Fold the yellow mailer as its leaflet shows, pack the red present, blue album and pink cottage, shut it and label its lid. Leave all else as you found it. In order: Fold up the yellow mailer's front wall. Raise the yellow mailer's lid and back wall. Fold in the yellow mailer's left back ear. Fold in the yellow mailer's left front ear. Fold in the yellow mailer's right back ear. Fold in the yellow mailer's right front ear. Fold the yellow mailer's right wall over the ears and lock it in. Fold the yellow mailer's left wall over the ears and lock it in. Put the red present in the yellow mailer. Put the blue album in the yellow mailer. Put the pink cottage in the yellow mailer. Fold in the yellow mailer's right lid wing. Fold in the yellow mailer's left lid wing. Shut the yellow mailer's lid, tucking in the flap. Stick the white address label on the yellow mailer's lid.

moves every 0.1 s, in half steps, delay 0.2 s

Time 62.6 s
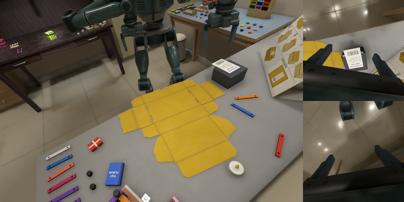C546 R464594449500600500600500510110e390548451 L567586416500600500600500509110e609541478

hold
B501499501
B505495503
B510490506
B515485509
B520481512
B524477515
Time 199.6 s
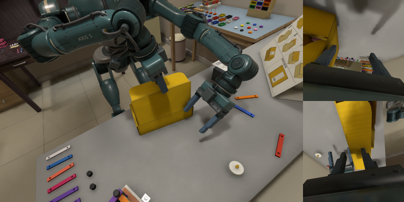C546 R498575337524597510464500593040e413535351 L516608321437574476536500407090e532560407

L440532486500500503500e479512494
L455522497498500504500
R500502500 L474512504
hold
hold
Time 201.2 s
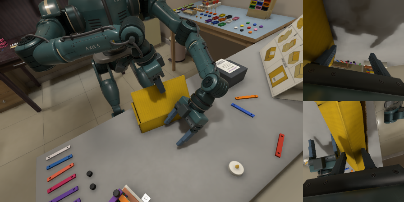C546 R495590353526596504465506594041e407542348 L501616318436573475536500407089e528564406

R495538512464500486500
R495534507463500488500
R497530505463500488500
R498520501475500490500
R500510497
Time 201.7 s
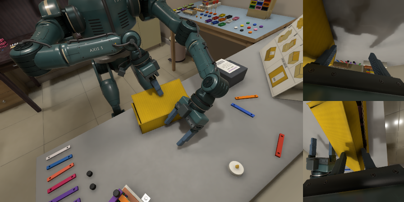C546 R493599357536590476467536587041e402543347 L501616318436573475536500407089e528564405

hold
R500502494497502500500
hold
hold
R502504496505504512504
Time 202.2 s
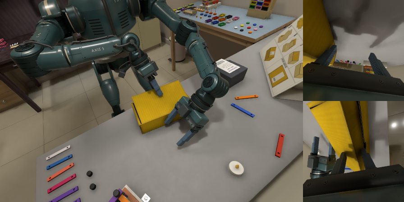C546 R493600357538588472469540586041e402544347 L502616318436573475536500407089e528564405

R500504497513506524500
R500504500518506524500
R500504503524504519500e525496507
R500506503529502515500
R500508503532500512500
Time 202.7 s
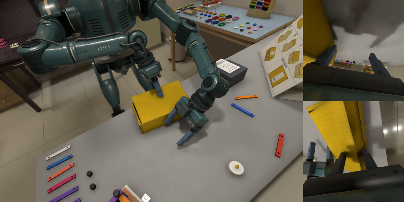C546 R493600357522596484467523591045e409542349 L501616318436573476536500407089e528564405

R498510504533500514500
R498512504532500512500
R500518503530500511500
R498524501526500509500
R500524500515500505500
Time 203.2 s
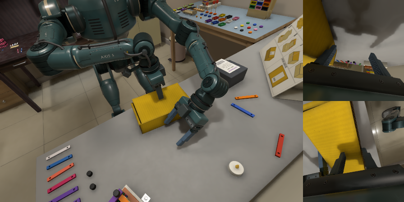C546 R493603358509598515466489593044e413547351 L501616318436573475536500407090e528564406

R500522500
R500514500
hold
R500512500503500500500
hold
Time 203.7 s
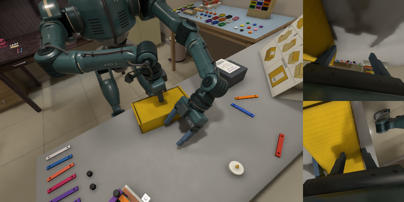C546 R493605358508598518466486593044e414549351 L501616318436573475536500407089e528564406

R498510501503500500460 L503498497500500500460
R497492500503500500460 L512480489500500500460
R495470497503500500460 L525456486502500499460
R480450483499500498466 L536430498504500489460
R460448463496500498500e456468483 L549418513509500479460
R447466445493500495500e442472479 L562420523510500472500
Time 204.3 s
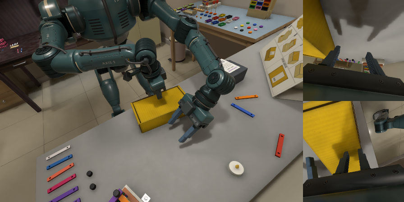C546 R491599356508598518466486593016e411547350 L506607317439576476536500407061e529558404

R441484435492500494500 L570432529512500468500
R440492431489500494500 L581454541509498474500e546456529
R441492429489500494500 L586468550504498480500e557470544
R450498440490500495500 L584482562502498487500e564490558
R461502452493500495500 L577486570501496489500e570496574
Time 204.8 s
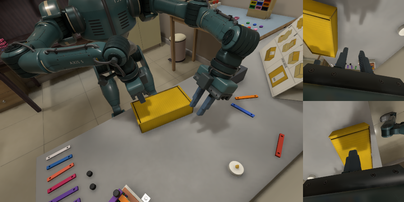C546 R475594339514599510466496594000e394542346 L527590326460590482537498407030e541546411

R479500473 L573488577499496490500
R493500492 L568488578498496491500
L565490581496494493500
L564492585495494491500
R500500500 L561492588495496491500
